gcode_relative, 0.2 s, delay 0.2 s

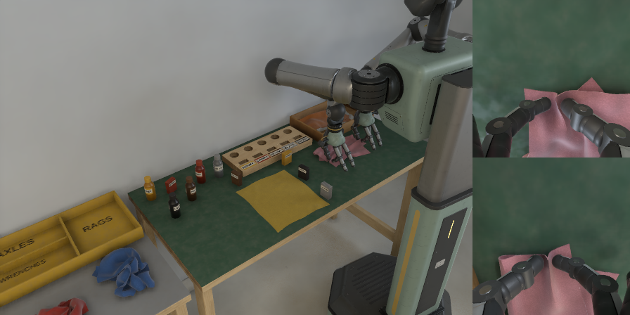R 416 -96 22, 0 1 -100, -99 -16 0, 8, tips 0 -17 144, 23 91 138, 0 8 145, -23 92 137. L 354 116 22, -1 0 -100, 99 16 -1, 10, tips 0 20 144, 23 -97 134, 0 -7 145, -23 -96 134. Base. Camera -824 1104 1083, 75 -34 -57, -45 -89 -6

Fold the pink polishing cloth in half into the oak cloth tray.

T1 G91 G1 X2.1 Y1.5 Z-1.2 A0.0 B0.0 C0.0 S21.3
T1 M100 (index) 0.0 0.9 -0.6
T2 G91 G1 X1.9 Y-0.6 Z-1.3 A0.0 B0.0 C0.0 S23.2
T2 M100 (index) 0.0 -2.1 -1.6
